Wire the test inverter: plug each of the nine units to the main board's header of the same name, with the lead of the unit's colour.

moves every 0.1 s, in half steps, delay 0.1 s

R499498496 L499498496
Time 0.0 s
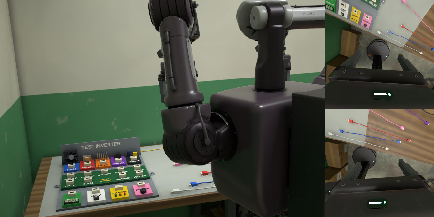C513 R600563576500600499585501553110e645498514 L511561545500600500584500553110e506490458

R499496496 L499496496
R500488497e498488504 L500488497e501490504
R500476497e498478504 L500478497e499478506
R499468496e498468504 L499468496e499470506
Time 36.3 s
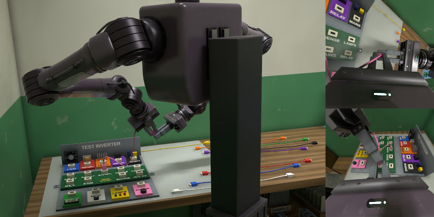C513 R486608593419550469464500593011e596520621 L485603593529577557579447531017e412537499

hold
hold
R502498499 L498496494
R517490505 L494484482500500503500
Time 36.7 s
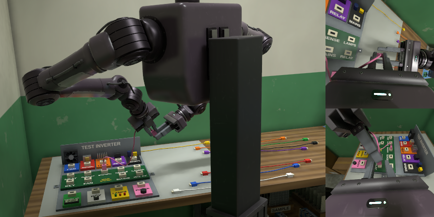C513 R486608593419550469464500593030e596520621 L485603593529577557579447531017e412537499

R536482513506496501500 L488474466499502506500
R546490522523484500500 L481474441496504518500
R545506531539474497500 L475480420495506532500e482464486
R541518536549466497500 L471500411493508539500e488468494
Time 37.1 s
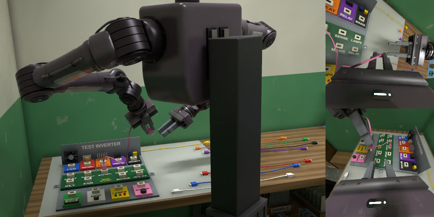C513 R493606597422554469457489589030e600513620 L482598584522580556584455530017e409534496

R539526540553462496500 L469522412491510543500e494480505
R538526541553460496500 L471544418488510543500e501500514
R537526540553456496500 L475560426488510540500e509512521
R538526539552454495500 L481566444491508530500e508518514
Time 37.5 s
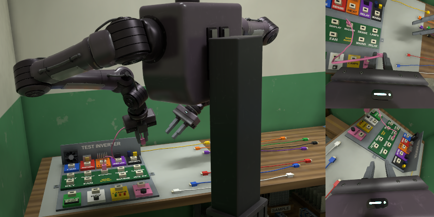C513 R502612607432568471433459562030e601509619 L475604566500587549596486526017e408530495

R538524539549452494500 L489566463495506519500e508518504
R538524539546452494500 L494564479497502510500e506512501
R538524539545450492500 L497560490e505504506
R538524541544448491500 L501560494501500502500e506504513
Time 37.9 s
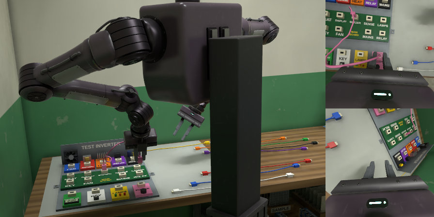C513 R511618616446581476416448515030e602508618 L473619559490588546597499523017e410533497

R538524539538446490500 L500558497e506504518
R534520534531452491500 L500550497500502500500e508502519
R528516526525460493500 L500538497e508504517
R520512520521470494500 L500520497e505504509
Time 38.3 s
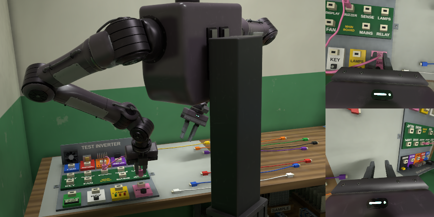C513 R519623625459589481416455469030e601509619 L473632559489588546598500522017e411534501

R514506512513478494500 L500506497e501502502
R507502505
R502500499503498500500
hold
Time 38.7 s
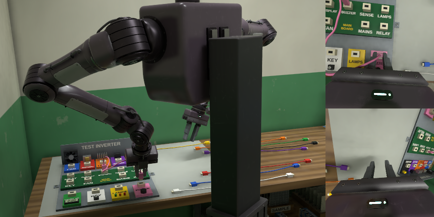C513 R522624628464592484420461454030e600511620 L473633559490588546598500522017e412535502

R500498497500500500500
hold
hold
R508502504506488498500 L501506494
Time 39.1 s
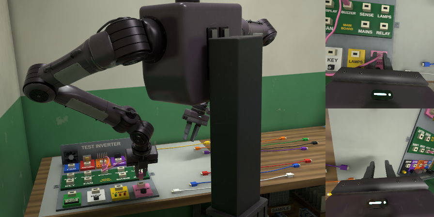C513 R522624628464592484420461454030e600510620 L473633559490588546598500522017e412535502

R517506515513474494500 L499514493
R525510526518464491500 L501514494503500500500
R533514532521454488500 L500510497
R536516536521448488500 L500510497
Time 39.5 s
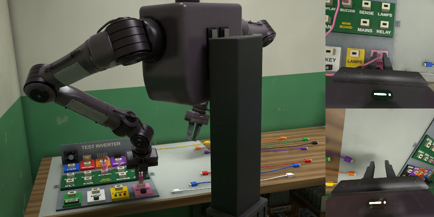C513 R526626632472595487431471434030e599512620 L473636559489588547598500522017e412535503

R537518537523444487500 L500512497e503512495
R537520537522442485500 L500518497e505518491
R537522537518442484500 L500524497e505520491
R533522535515446483500 L500530497e507520492
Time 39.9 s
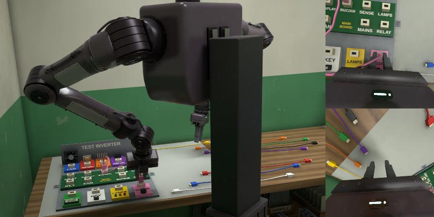C513 R534631641487599494464489407030e597514622 L473636558488587548597500523017e413536502

R528520532513452484500 L500530497e507520492
R521514524509464488500 L502524496
R517510515505474491500
R509504508503486495500 L502514496
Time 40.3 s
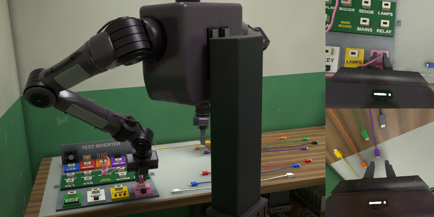C513 R540635647498600499496499400030e594519623 L473638558489587548597500522017e413538500

L500504497e500512484
L500502497
R500494497500500500500
hold
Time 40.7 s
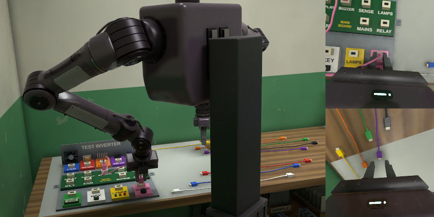C513 R541636648500600500500500400030e593519623 L473638559489588547598500522017e412540498

R500498497
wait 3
R498500497
hold
R500498497
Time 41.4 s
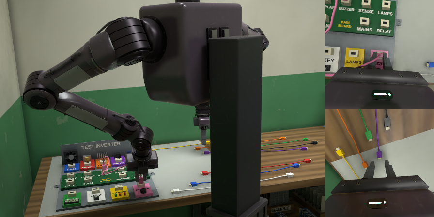C513 R541636648500600500500500400030e593519624 L473638559489588547598500522017e413539498

hold
hold
R498518497 L500500497500500500511
R498538497
R496550498
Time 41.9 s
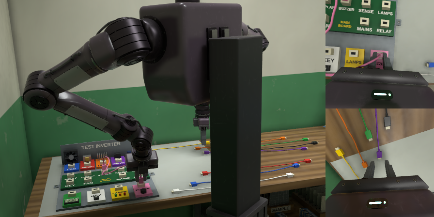C513 R540637648500600500500500400030e593520624 L473638559489588547598500522017e413539498

R496550498
R498534497
R502514496
R500502497
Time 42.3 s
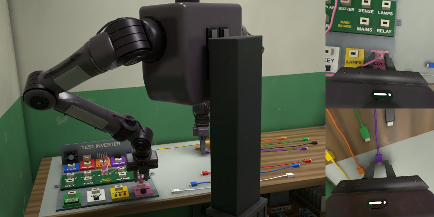C513 R540648648500600499500499400030e589526625 L473638559489588547598500522028e413540498

hold
R500498497502498499470
hold
R499498498500500500500
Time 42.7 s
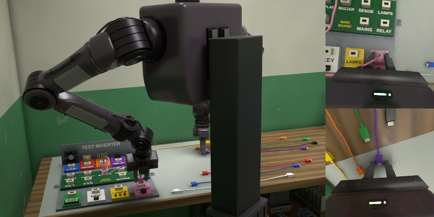C513 R540648648500600500501500400030e589527625 L473638558489588547598500522028e413540498

hold
R500498497
hold
R502494496
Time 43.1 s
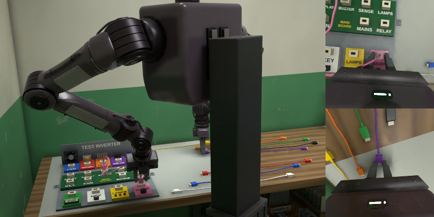C513 R540648648500600500501500400017e588527625 L473638559489588547598500522028e413540498

R503476498
R503452500501502502500
R511428501500510500500
R520414502500518500500
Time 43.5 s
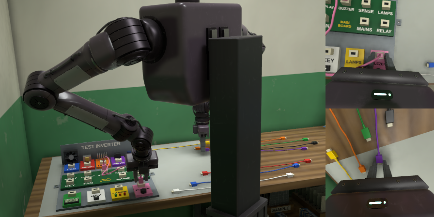C513 R540643648500600500500500400017e591523624 L473638559489588547598500522028e413540498

R527406505500524500500
R529402505500526500500
R531400506500526500500 L500498497
R532400508499528498500
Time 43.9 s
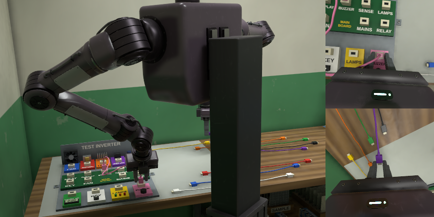C513 R545622650500600501483501401017e599510620 L473638559489588547598500522028e413540498

R531402506497528500500
R529402508498526501500
R531402506500528500500e530472466
R532402505500528500500e525480467
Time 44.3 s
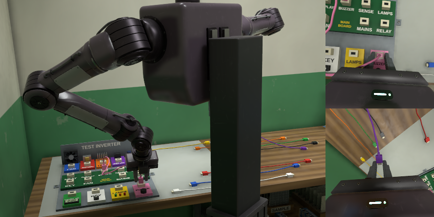C513 R552600652500600500463500407017e607498613 L473638559489588547598500522028e413539498

R537406509500528500500e516462469
R546410510499528498500e508444471
R555418515499528498500e502432468
R566426519500528500500e497428464
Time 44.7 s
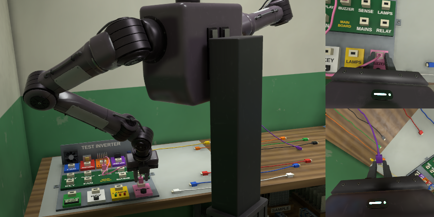C513 R561579655500600500443500418017e611489605 L473638558489588547598500522028e413539498

R575434520500526500500e489422463
R579436522500526500500e478422466
R576436522500526500500e482446474
R566434519502526499500e484458480
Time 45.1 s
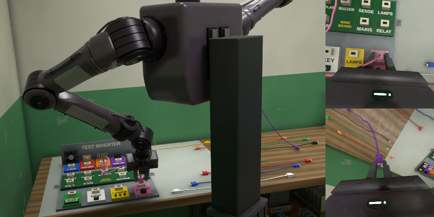C513 R577564660500600500427500432017e609472596 L473638558489588547598500522028e413539498

R550434512502524499500e478458485
R533434507500522500500e479466489
R516434500500520500500e482474494
R501432494498520501500e477468493 L500498497
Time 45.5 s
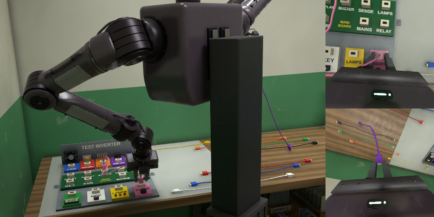C513 R588550663500600500415500447017e605463591 L473638558489588547598500522028e413540498

R484438482497522502500e470464491 L503488490
R465450469492522503500e478474492 L503476485
R444484455486524508500e490488497 L502464480
R431522445481526515500e501504504 L504456479500500500506
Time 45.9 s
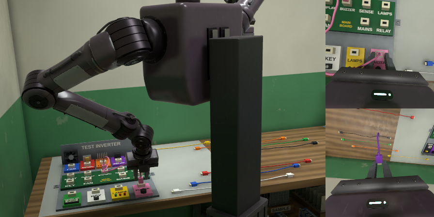C513 R585536661498600497408497462017e601456588 L473635557489588547598500522028e412539496

R439556449478524515500 L504448482
R451578460479522512500 L505440483
R458588467479522512500 L506434488e498510458
R460590465480522510500 L505434491500502500500e501516463
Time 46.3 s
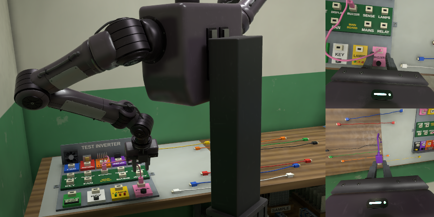C513 R571547650487598483403484481017e604461591 L474623553489588547598500522034e409537489

R452582462480522510500 L503434495502510499500e499504473
R444574455479522509500 L501436502503516498500e492488483
R435562447478522507500 L503446513505524493500e487468487
R426550441476520509500 L506458521507530492500
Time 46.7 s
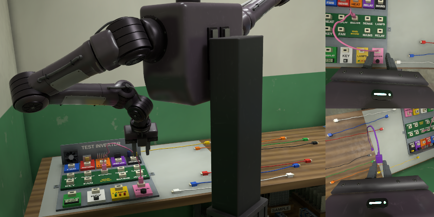C513 R561566643475592471403475502017e609474598 L475608553494587549599499515034e409537482

R423542441476520509500 L506462523508532494500
R423540441477520506500 L507464525508532494500
R423540438477520506500 L508466527511532494500
R422540440477520506500 L507466528513532494500
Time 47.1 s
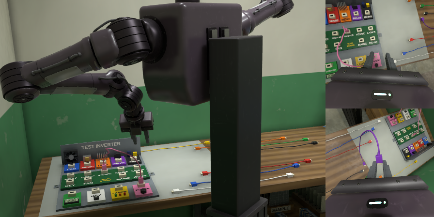C513 R544577630465584459407472522017e610484604 L476600559511584552599493491034e406529478

R422538440475518504500 L505468526513532494500
R422538440474518505500 L505472526513530494500
R423538441474518505500 L506480531515530493500
R424538443474516503500 L506490533518530494500e500494500
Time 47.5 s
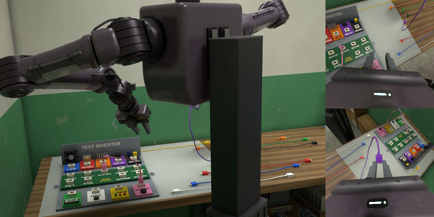C513 R526587617455573448412475540017e608494610 L478593565527578556594491466034e405526474

R425538440473514501500 L506498536519528495500e501504504
R425538440473514501500 L506502536520526497500e503510510
R423538441473514501500 L506506533520524497500
R424538443471514502500 L506506531518520496500
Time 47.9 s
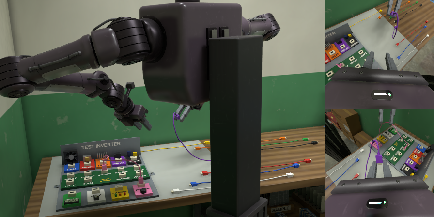C513 R508596604448561440418484555017e602507618 L479592574543569558583494445034e405526474

R428536445473514501500 L508510527515516496500
R435532450477512500500 L511512524512512499500
R451524460483510501500 L513514520507508499500
R466516470487508500500 L516516518
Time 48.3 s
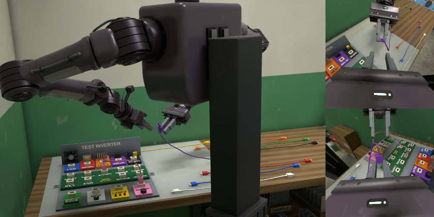C513 R492604593442547434424496564017e592522624 L481594581552561559575499434034e406530478

R484508482493504501500 L518516516
L518516516
L514516514
L511512511
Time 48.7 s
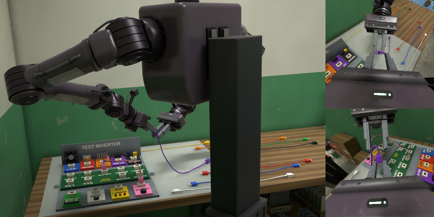C513 R487606589439542433426500567017e590527624 L485598585553560559574500433034e407533484

L507506505
hold
hold
hold
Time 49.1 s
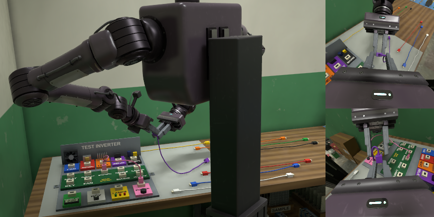C513 R487606589439542433426500567017e590526624 L486600587553560559574500433034e408535487

hold
hold
hold
L504504502498502501500
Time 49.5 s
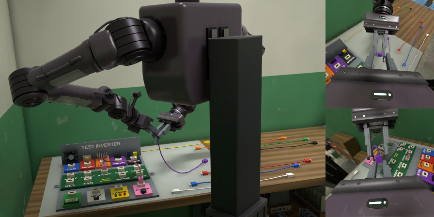C513 R487606589439542433426500567017e590526624 L486600587553560559574500433034e408535487

L505506506497502502466
L504502505498500504500
hold
L500500497500500500500
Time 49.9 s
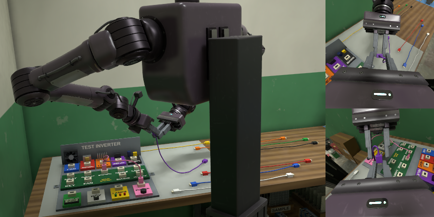C513 R487606589439542433426500567017e590526624 L487601589553562558574500433034e409535489

hold
hold
R499498498500500500513
hold
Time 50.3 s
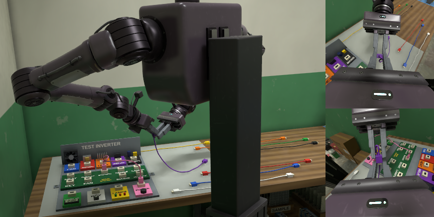C513 R487606589439542433426500567017e590526624 L487601589553562558574500433017e409535489

hold
hold
R503498498 L498496494
R514490512502500499500 L487486490498498501500
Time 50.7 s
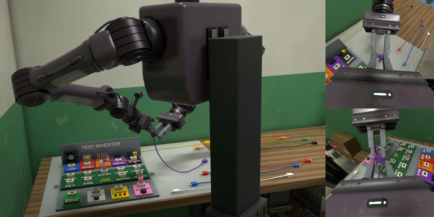C513 R487606589439542433426500567030e590527624 L487601589553562558574500433017e409535489

R532484528503502495500 L471478492496492501500
R552494540507508477500 L456480515487482503500e491472512
R566508548513516459530 L443486540477472503500e497470541
R574518551518522448500 L435488556474464505500e503474556
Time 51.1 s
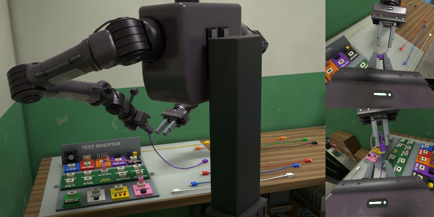C513 R494605595441549436428505569030e594520623 L481598589548566558579498438017e407531488

R579522552520526441500 L431492562472460507500e510478564
R579522552523528441500 L430502560475458507500e515482567
R579522552527532443500 L432512556481456508500e521492565
R581520551529534446500 L434526555483454508500e526498566
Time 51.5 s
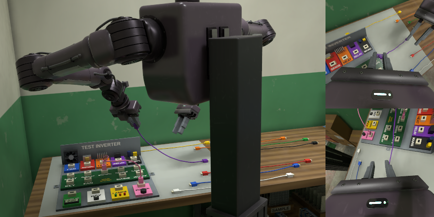C513 R511609607458579456449520584030e600510620 L466597603528579554593491465017e409526502

R581518551530536451500 L435538554485454510500
R577516549532536457500 L438544551487454510500
R572514545531532462500 L442546549492456509500
R556510535525526470500 L454550539495464507500
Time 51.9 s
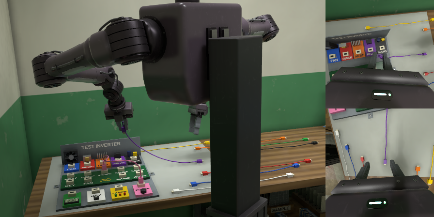C513 R529614620484598485481512597060e602506618 L451605616504587550600495501017e416528516

R539506523518520478500 L469556522497476505500
R519502508511510489500 L482558509498486504500
R504498499 L492558503e525520519
L499558498500498500500
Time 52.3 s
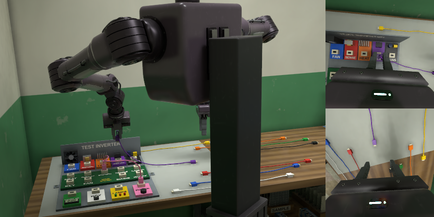C513 R538616626500600500497500600060e601507619 L444618623490588546598500521017e423534523

L500556497
L502550496
L500540497
L500522497
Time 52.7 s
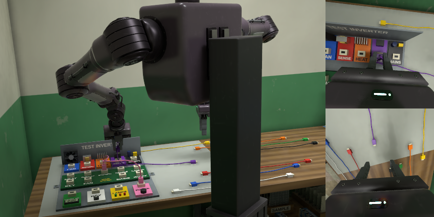C513 R538615626500600501497499600060e601507619 L443630623490588546597500522017e428539525

hold
hold
hold
hold
R494514492500500500470 L500504497
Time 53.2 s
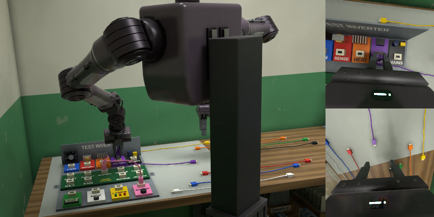C513 R538615626500600500497500600060e601507619 L443633623490588546597500522017e429540525

R489532489500498500500 L500510497498500501500
R483546485 L500512497
R478554482500498500500 L500510497
R478554482500496500500 L502510496
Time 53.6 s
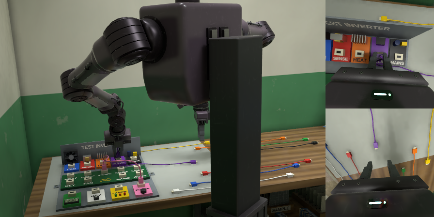C513 R535624624500600500496500600037e599512621 L443636624489589545597500522017e430541526

R479552483 L501512494
R483542485500498500500 L501516494
R487528490 L501522494
R493514495 L501526494
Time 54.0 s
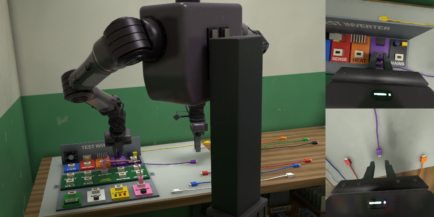C513 R531634620500600500494500600030e593522623 L443636624489588546597500523017e431542526

L501532494
R498500501
hold
L501512494
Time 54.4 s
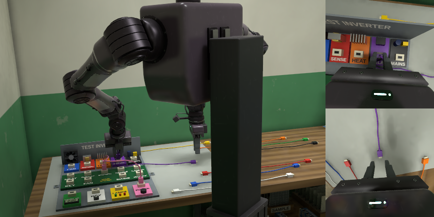C513 R530636620500600500494500600030e592524623 L443638624489588546597500523017e432542526

L501502494
L501500494
hold
hold
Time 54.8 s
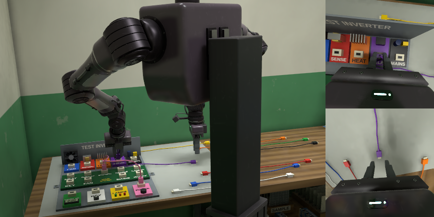C513 R530636621500600499494500600030e592524623 L443638624489589545597500522017e431542526

hold
hold
hold
L502504496494500499500
L502508496490500497500
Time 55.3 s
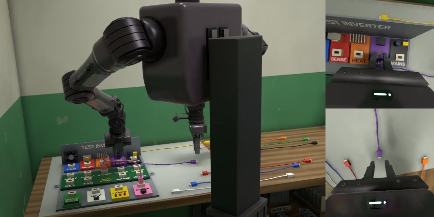C513 R530636620500600500494500600030e592523623 L443638624489588545597500522017e431542526

L500514497489500496500
L500518497488500497500
L500522497488500497500
L500526497489502499500
